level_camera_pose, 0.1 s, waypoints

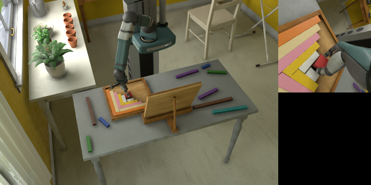R -160 1413 1355, 35 89 -28, -23 38 90, 28, tips 15 16 124, 15 75 126, 7 45 63. Base. Camera 2216, -4 72 69, 100 5 0
R460853589535589472477538590028t500500500i500500500m500500500 B500500500

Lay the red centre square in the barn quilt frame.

R460854588535589471477538590013t501508499i501492499m500499501
